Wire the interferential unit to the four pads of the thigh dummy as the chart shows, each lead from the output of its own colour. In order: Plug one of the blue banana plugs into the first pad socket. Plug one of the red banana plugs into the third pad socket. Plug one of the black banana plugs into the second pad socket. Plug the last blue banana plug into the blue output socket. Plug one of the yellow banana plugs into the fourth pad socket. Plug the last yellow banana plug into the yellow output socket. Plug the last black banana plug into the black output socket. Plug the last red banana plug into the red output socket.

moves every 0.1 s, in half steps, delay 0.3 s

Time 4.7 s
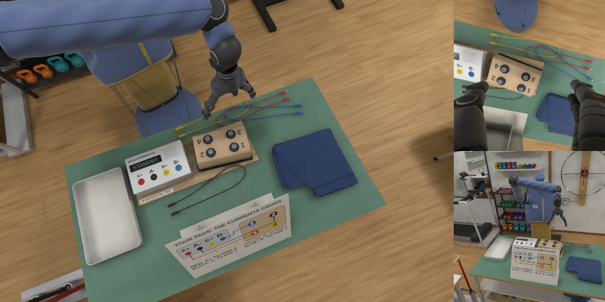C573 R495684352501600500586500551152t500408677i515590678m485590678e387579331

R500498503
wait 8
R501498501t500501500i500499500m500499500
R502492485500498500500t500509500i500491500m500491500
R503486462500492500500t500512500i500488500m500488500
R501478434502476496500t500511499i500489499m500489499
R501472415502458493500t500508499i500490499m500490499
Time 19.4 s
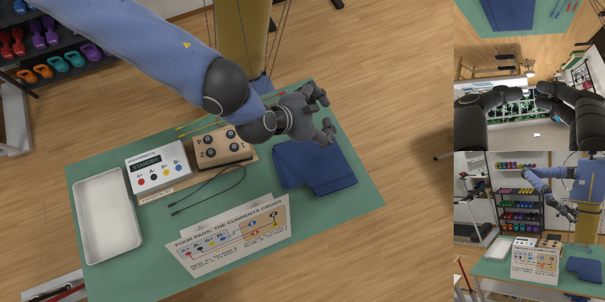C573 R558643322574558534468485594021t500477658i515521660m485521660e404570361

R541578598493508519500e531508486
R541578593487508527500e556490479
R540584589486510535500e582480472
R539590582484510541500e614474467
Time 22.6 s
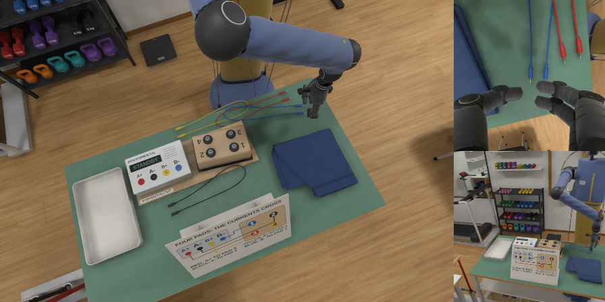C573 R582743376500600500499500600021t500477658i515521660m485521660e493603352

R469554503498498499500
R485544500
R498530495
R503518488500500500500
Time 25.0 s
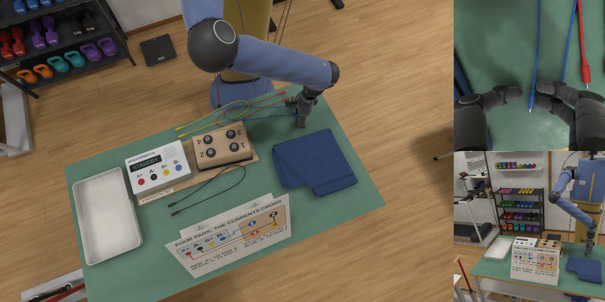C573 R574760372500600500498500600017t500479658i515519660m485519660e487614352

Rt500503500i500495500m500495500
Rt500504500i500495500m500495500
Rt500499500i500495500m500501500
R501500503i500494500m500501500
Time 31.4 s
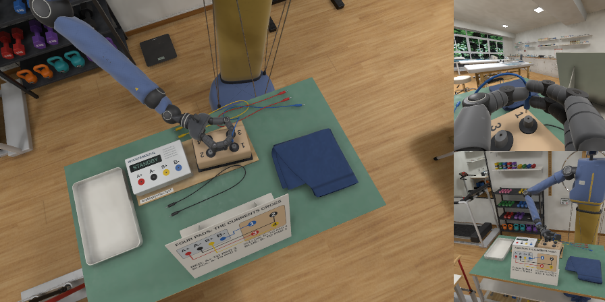C573 R496714329591501458458503409000t500487659i515503660m485511660e351648426

hold
hold
R503496503
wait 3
R504500501495500502500
R506504500485500505500
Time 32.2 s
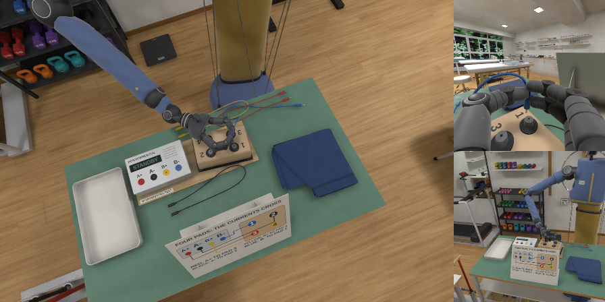C573 R496714329591501458458503409000t500487659i515503660m485511660e351648426

R507506498484500507500
R507508498
R506508500497500501500
R506508500
R504508500
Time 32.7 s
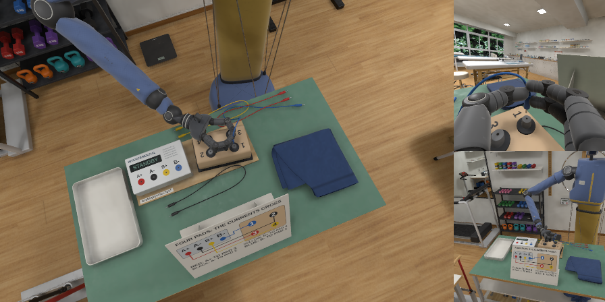C573 R497716328591501458458494410000t500487659i515503660m485511660e352649425

R506508500
R506508500e507504492
R504506500
R502506501
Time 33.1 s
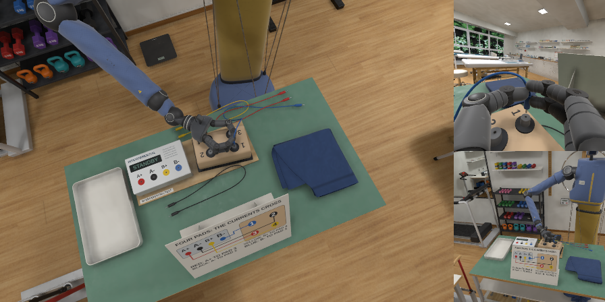C573 R498718328591501458458494409000t500487659i515503660m485511660e353651424

R501506503
R501506503
R503506503
R504510501
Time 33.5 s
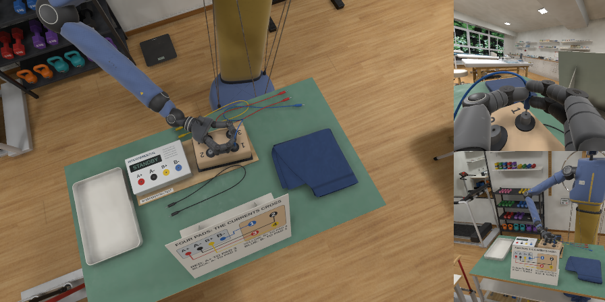C573 R499720327591500458458494409000t500487659i515503660m485511660e354652423

R504512501
R501512503
R503512503
R503514503i500486491m500484492
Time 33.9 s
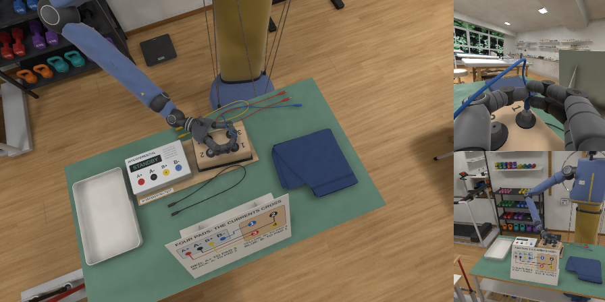C573 R499722327591501458458494409000t500487660i515503660m485510660e355653423

R501518503
R501520503
R503518503
R503498503
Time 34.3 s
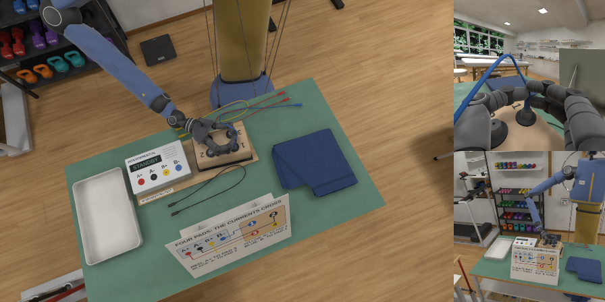C573 R499724327591500458458494410000t500487660i515503660m485510660e356654423

hold
hold
hold
hold
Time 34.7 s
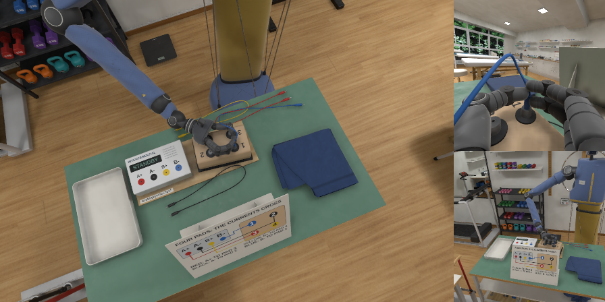C573 R499724327591501458458494410000t500487660i515503660m485510660e356654424

R503498503
R503500503
R503502503
R503504503
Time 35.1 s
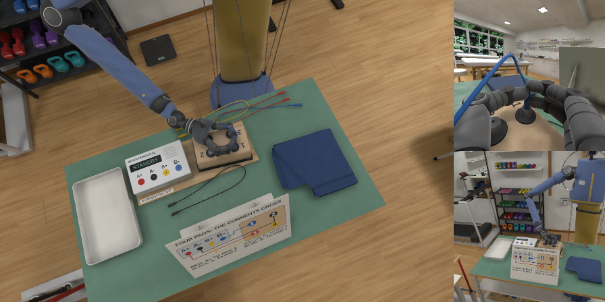C573 R499724327591501458458494410000t500487660i515503660m485510660e355654424

hold
hold
R503500503
R503496503
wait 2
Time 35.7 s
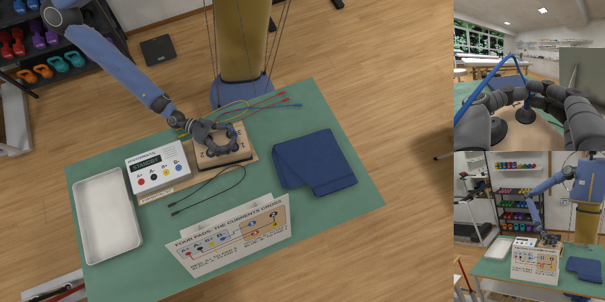C573 R499724327591501458458494410000t500487660i515503660m485510660e355654424

hold
Rt500516488i500489492m500487492
Rt500506494i500501496m500496496
R503496503t500495499i500513499m500507499
Rt500491499i500517500m500510500
Rt500490500i500516501m500511501
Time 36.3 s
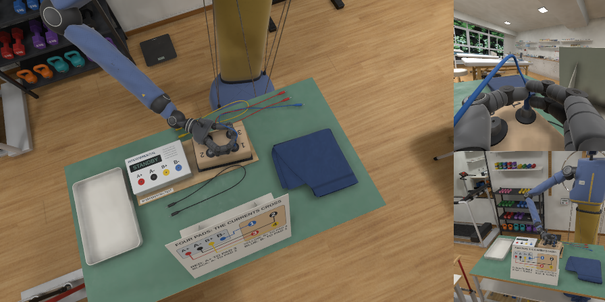C573 R499724327591501458458494410000t500487660i515504660m485510660e355654424

Rt500494500i500508501m500507501
Rt500498500m500502500
hold
Rt500501500
